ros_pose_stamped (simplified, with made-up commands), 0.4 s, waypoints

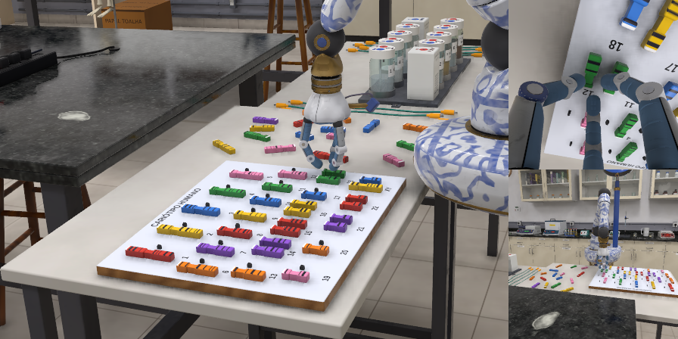R 393 107 906, 1 -1 -100, 17 98 0, 22, tips 0 -19 147, 16 9 147, -16 10 147. Base. Camera -128 1631 1506, 38 -85 -35, -92 -39 -5
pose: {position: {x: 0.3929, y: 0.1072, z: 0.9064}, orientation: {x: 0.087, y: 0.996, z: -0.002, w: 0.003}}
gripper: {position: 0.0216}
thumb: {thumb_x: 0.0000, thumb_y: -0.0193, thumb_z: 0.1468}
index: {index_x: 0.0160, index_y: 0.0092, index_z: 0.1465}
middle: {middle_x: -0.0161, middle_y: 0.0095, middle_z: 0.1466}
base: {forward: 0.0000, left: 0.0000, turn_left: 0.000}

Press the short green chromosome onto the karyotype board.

pose: {position: {x: 0.3914, y: 0.1013, z: 0.9024}, orientation: {x: 0.226, y: 0.974, z: -0.002, w: 0.003}}
gripper: {position: 0.0000}
thumb: {thumb_x: 0.0000, thumb_y: -0.0068, thumb_z: 0.1441}
index: {index_x: 0.0046, index_y: 0.0027, index_z: 0.1428}
middle: {middle_x: -0.0046, middle_y: 0.0028, middle_z: 0.1428}
base: {forward: -0.0001, left: -0.0001, turn_left: 0.000}
